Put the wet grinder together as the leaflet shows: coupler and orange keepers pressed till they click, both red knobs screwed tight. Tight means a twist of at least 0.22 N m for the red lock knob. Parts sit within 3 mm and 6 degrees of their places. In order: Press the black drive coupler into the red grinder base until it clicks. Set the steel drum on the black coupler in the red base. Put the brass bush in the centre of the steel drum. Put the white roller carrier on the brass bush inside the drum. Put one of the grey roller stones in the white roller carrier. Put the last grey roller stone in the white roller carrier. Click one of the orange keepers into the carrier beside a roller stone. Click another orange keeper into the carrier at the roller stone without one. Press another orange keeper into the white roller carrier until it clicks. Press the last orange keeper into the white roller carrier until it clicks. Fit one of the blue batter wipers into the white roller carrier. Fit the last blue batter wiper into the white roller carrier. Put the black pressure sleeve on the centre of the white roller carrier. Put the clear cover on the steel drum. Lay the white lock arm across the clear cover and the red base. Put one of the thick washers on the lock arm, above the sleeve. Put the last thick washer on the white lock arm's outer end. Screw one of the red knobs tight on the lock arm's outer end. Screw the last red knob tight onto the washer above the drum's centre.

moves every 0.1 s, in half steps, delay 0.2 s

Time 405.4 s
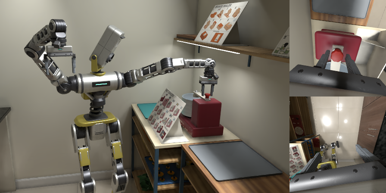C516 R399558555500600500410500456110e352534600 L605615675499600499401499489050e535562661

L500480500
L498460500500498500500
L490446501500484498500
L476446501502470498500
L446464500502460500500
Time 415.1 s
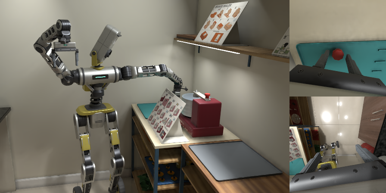C516 R389558611500600500410500456110e341534655 L573679819500600500496500400053e533590770

hold
hold
hold
L500500500500500500460
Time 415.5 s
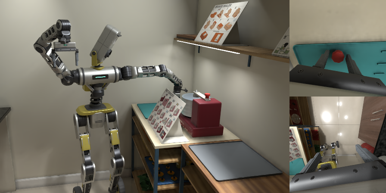C516 R389558611500600500410500456110e341534655 L573680819500600500496500400053e533590770

L500500500500500500460
L500500500500500500460
L500500500500500500490
L500500500500500500490
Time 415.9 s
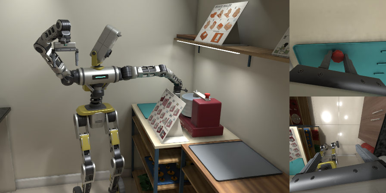C516 R389558611500600500410500456110e341534655 L573680819500600500496500400036e533590770

L500500500500500500490
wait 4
L502480498500498500500
L505460491500494500500
L513448472500478500500
L522444456500458500500
L532440440500444500500
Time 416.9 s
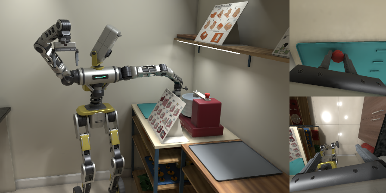C516 R389558611500600500410500456110e341534655 L574673817500600500503500400036e534587765

L535436430500436500500
L537436428500434502500
L536436426500434502500
L538436426500434500500
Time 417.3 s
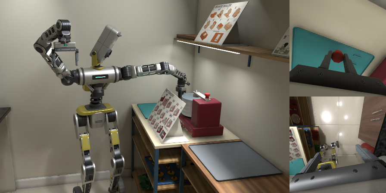C516 R389558611500600500410500456110e341534655 L581660803500600500546500411036e536581752

L536434426500434500500
L535436426498434500500
L532438424498432500500
L528438421500432500500
